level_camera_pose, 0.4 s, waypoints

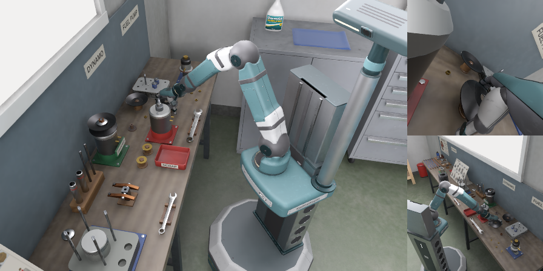R -168 953 1218, -8 99 11, -76 -13 64, 96, tips 14 -5 124, 22 111 120, 4 106 125. Base. Camera 986, 1 68 73, 100 -1 0
R458738555492599511424487564096t500500500i500500500m500500500 B500500500

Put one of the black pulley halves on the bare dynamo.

R458710548493599513420486559084t498515501i497484504m502478501
